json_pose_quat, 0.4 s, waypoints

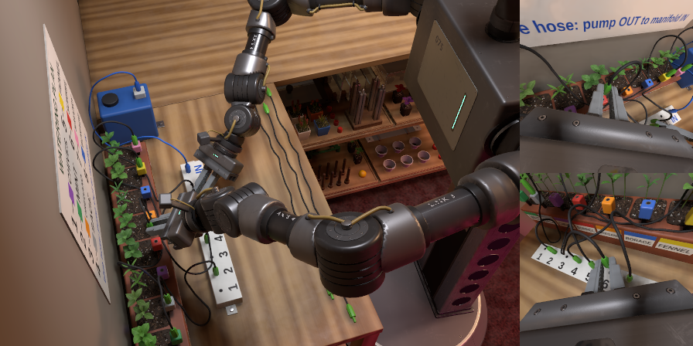R 656 -53 96, 62 48 -62, 61 -79 0, 11. L 755 85 189, 71 -33 -62, -42 -91 0, 11. Camera 631 745 1196, -10 -60 -79, -99 17 -1
{"right": {"position": [0.656, -0.053, 0.096], "rotation": [0.142, -0.851, -0.292, -0.413], "gripper": 0.011}, "left": {"position": [0.755, 0.085, 0.189], "rotation": [0.096, 0.878, -0.193, 0.427], "gripper": 0.011}}

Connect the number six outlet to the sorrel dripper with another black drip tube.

{"right": {"position": [0.654, -0.052, 0.084], "rotation": [0.141, -0.850, -0.294, -0.413], "gripper": 0.000}, "left": {"position": [0.755, 0.083, 0.178], "rotation": [0.096, 0.878, -0.194, 0.427], "gripper": 0.000}}
